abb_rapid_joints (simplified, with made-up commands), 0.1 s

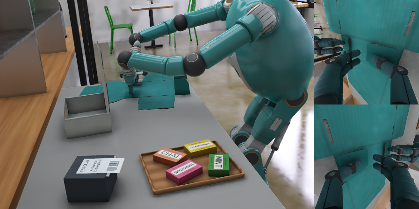R joints 87 47 -66 65 118 -58 -67, 617 -60 35, 2 67 -74, 1 74 67, 26, tips 0 -20 144, 12 23 147, -12 23 147. L joints 75 37 -35 62 92 -76 -65, 622 77 36, 1 -67 -75, 0 75 -67, 25, tips 0 20 144, 12 -22 147, -12 -22 146. Torso joints 417. Base. Camera 443 1693 550, 4 -93 -35, -100 -1 -8
T_ROB_R: MoveAbsJ [87.0,47.0,-66.2,65.3,117.7,-58.2,-66.8], v10, fine, tool0;
T_ROB_R: g_MoveTo 25.8;
T_ROB_R: Set_thumb [0.0,-20.3,143.7];
T_ROB_R: Set_index [11.5,22.5,146.5];
T_ROB_R: Set_middle [-11.5,22.5,146.5];
T_ROB_L: MoveAbsJ [75.3,37.5,-34.5,61.8,91.8,-76.5,-65.4], v10, fine, tool0;
T_ROB_L: g_MoveTo 25.0;
T_ROB_L: Set_thumb [0.0,19.7,143.6];
T_ROB_L: Set_index [11.5,-22.5,146.5];
T_ROB_L: Set_middle [-11.5,-22.4,146.5];
Set_torso [416.5];
Set_base [0.0,0.0,0.0];

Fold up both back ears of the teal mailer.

T_ROB_R: MoveAbsJ [86.8,46.4,-66.2,64.7,117.7,-58.0,-67.2], v60, fine, tool0;
T_ROB_R: g_MoveTo 30.8;
T_ROB_R: Set_thumb [0.0,-24.6,145.3];
T_ROB_R: Set_index [11.5,22.8,146.6];
T_ROB_R: Set_middle [-11.5,22.8,146.6];
T_ROB_L: MoveAbsJ [75.3,37.1,-34.7,61.2,91.7,-76.3,-65.7], v60, fine, tool0;
T_ROB_L: g_MoveTo 30.0;
T_ROB_L: Set_thumb [0.0,24.7,145.6];
T_ROB_L: Set_index [11.5,-21.9,146.7];
T_ROB_L: Set_middle [-11.5,-22.4,146.2];
Set_base [-0.1,0.0,0.0];
